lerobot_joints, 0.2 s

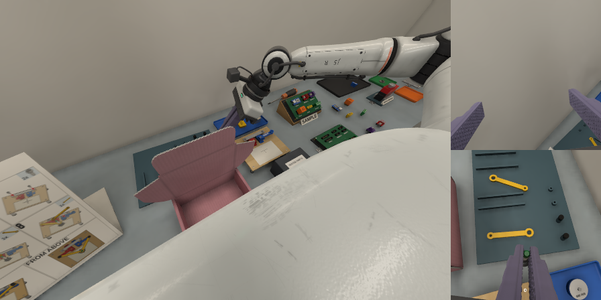R joints 100 70 -108 116 -78 53 -27, 446 -210 119, 20 46 -87, 92 -38 1, 9. L joints 35 73 29 121 -72 78 -1, 407 295 513, 77 -58 -28, -63 -77 -13, 128. Torso joints 390. Base. Head -30 54. Camera 133 -37 509, 50 -30 -81, -51 -86 0
{"right_j1.pos": 100.0, "right_j2.pos": 70.0, "right_j3.pos": -107.7, "right_j4.pos": 116.2, "right_j5.pos": -77.8, "right_j6.pos": 53.5, "right_j7.pos": -27.0, "right_grip.pos": 7, "left_j1.pos": 34.7, "left_j2.pos": 73.3, "left_j3.pos": 28.9, "left_j4.pos": 121.4, "left_j5.pos": -72.4, "left_j6.pos": 77.9, "left_j7.pos": -0.7, "left_grip.pos": 100, "t1.pos": 390.3, "forward.pos": 0.0, "left.pos": 0.0, "turn_left.pos": 0.0, "pan.pos": -30.4, "tilt.pos": 54.2}

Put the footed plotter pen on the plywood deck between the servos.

{"right_j1.pos": 100.7, "right_j2.pos": 81.0, "right_j3.pos": -106.8, "right_j4.pos": 120.9, "right_j5.pos": -76.5, "right_j6.pos": 57.4, "right_j7.pos": -31.4, "right_grip.pos": 0, "left_j1.pos": 34.7, "left_j2.pos": 73.4, "left_j3.pos": 28.9, "left_j4.pos": 121.4, "left_j5.pos": -72.4, "left_j6.pos": 77.9, "left_j7.pos": -0.7, "left_grip.pos": 100, "t1.pos": 390.4, "forward.pos": 0.1, "left.pos": 0.1, "turn_left.pos": 0.0, "pan.pos": -30.4, "tilt.pos": 54.2}
